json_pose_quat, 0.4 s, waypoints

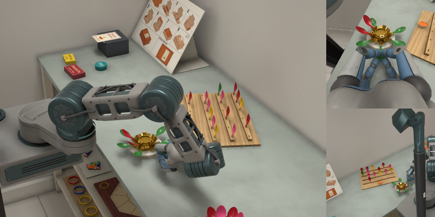R 399 -162 48, -10 86 -50, 74 -27 -62, 8, tips 0 -13 156, 14 0 156, 0 14 156, -14 0 156. Base. Camera -285 -1374 1085, 42 74 -53, 88 -48 1
{"arm": {"position": [0.399, -0.162, 0.048], "rotation": [0.474, -0.780, -0.374, -0.164], "gripper": 0.008, "thumb": [0.000, -0.013, 0.156], "index": [0.014, 0.000, 0.156], "middle": [0.000, 0.014, 0.156], "ring": [-0.014, 0.000, 0.156]}, "base": [0.000, 0.000, 0.000]}

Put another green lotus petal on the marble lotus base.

{"arm": {"position": [0.399, -0.154, 0.046], "rotation": [0.467, -0.783, -0.377, -0.165], "gripper": 0.000, "thumb": [0.000, -0.011, 0.156], "index": [0.013, 0.001, 0.155], "middle": [-0.001, 0.011, 0.155], "ring": [-0.010, 0.001, 0.154]}}
